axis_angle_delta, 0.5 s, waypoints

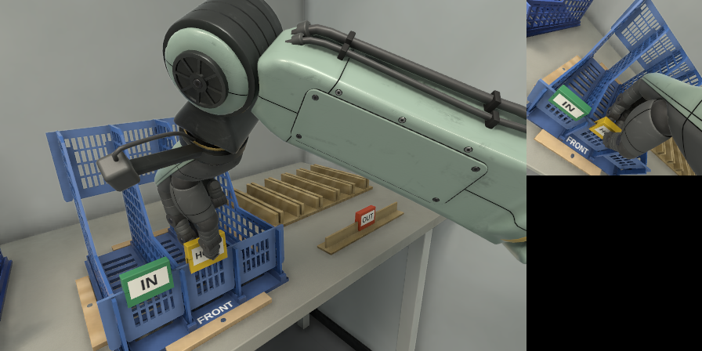R 477 223 117, 5 -18 -98, 100 7 4, 7, tips 19 42 148, 32 67 150, 9 68 149, -13 52 68. Camera 134 346 325, 80 -52 -31, -56 -83 -5

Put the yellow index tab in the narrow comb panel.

position: 0.0 -0.1 -1.2; rotation: -0.24 0.76 0.60 0.1; gripper: 0.0; thumb: 0.3 1.9 -0.7; index: -0.2 -1.0 -0.4; middle: -0.1 -0.9 -0.4; ring: 0.0 0.0 0.0
